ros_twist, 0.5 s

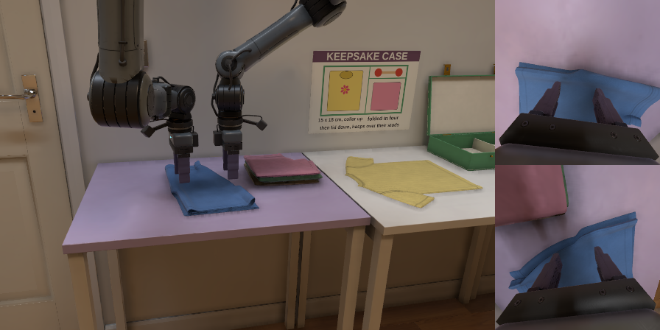R 347 31 65, 0 0 -100, -100 -2 0, 62. L 343 167 64, 0 0 -100, 99 13 0, 62. Base. Camera -693 200 455, 92 -19 -33, -20 -98 1

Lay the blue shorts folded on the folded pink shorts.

right_twist: {linear: {x: -0.001, y: 0.010, z: -0.009}, angular: {x: 0.00, y: 0.00, z: 0.02}}
right_gripper: {position: 0.062}
left_twist: {linear: {x: -0.005, y: 0.003, z: -0.009}, angular: {x: 0.00, y: 0.00, z: -0.17}}
left_gripper: {position: 0.062}
cmd_vel: {linear: {x: 0.000, y: 0.000}, angular: {z: 0.000}}
